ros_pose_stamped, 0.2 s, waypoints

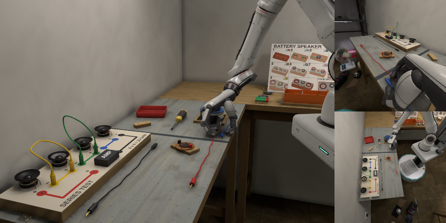R 400 -204 800, -6 51 -86, 97 23 7, 14, tips 25 42 154, 24 92 156, 9 62 105, -14 57 94, -31 55 84. Base. Camera 641 865 1232, -4 -96 -29, -100 4 -2
pose: {position: {x: 0.3995, y: -0.2039, z: 0.8003}, orientation: {x: -0.593, y: -0.760, z: -0.190, w: 0.186}}
gripper: {position: 0.0141}
thumb: {thumb_x: 0.0250, thumb_y: 0.0416, thumb_z: 0.1544}
index: {index_x: 0.0243, index_y: 0.0922, index_z: 0.1565}
middle: {middle_x: 0.0086, middle_y: 0.0618, middle_z: 0.1053}
ring: {ring_x: -0.0139, ring_y: 0.0574, ring_z: 0.0941}
little: {little_x: -0.0307, little_y: 0.0550, little_z: 0.0843}
base: {forward: 0.0000, left: 0.0000, turn_left: 0.000}

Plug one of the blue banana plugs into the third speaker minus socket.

pose: {position: {x: 0.3994, y: -0.2040, z: 0.7994}, orientation: {x: -0.593, y: -0.760, z: -0.190, w: 0.186}}
gripper: {position: 0.0143}
thumb: {thumb_x: 0.0244, thumb_y: 0.0414, thumb_z: 0.1547}
index: {index_x: 0.0239, index_y: 0.0913, index_z: 0.1565}
middle: {middle_x: 0.0086, middle_y: 0.0619, middle_z: 0.1055}
ring: {ring_x: -0.0139, ring_y: 0.0565, ring_z: 0.0941}
little: {little_x: -0.0304, little_y: 0.0550, little_z: 0.0842}
base: {forward: 0.0000, left: -0.0001, turn_left: 0.000}
